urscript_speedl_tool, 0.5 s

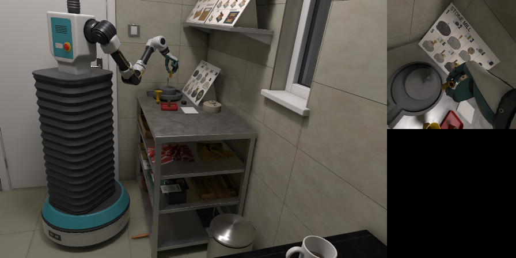R -132 339 1943, 0 100 0, 86 0 52, 13, tips 15 33 123, 24 61 125, 6 61 125, -10 43 56, -22 42 51. Base. Camera 1390, 3 36 93, 100 -8 0

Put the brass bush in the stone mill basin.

speedl(in_tool([0.093, 0.019, 0.013, 0.00, 0.00, -0.19]), a=5)
rq_move(255)
set_thumb([0.000, 0.000, 0.000])
set_index([0.000, 0.000, 0.000])
set_middle([0.000, 0.000, 0.000])
set_ring([0.000, 0.000, 0.000])
set_little([0.000, 0.000, 0.000])
set_base([0.000, 0.000, 0.000])
